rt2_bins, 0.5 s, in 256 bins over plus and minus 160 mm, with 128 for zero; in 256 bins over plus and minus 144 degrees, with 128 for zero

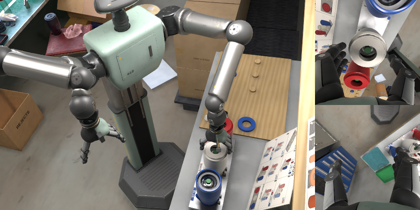R 383 -351 1368, -1 0 -100, 0 100 0, 126, tips 0 -75 145, 23 74 147, 0 74 147, -23 74 147. L 505 93 1024, 0 0 -100, -68 -74 0, 107, tips 0 63 145, 23 -58 146, 0 -62 147, -23 -59 146. Base. Camera 1053 -482 2300, -56 32 -76, 62 78 -12

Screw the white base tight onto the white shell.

0 128 128 128 128 128 128 0 128 128 128 128 128 128 128 128 128 128 128 128 128 128 130 128 128 129 41 128 124 128 128 130 128 128 130 128 128 130 128 128 128 128
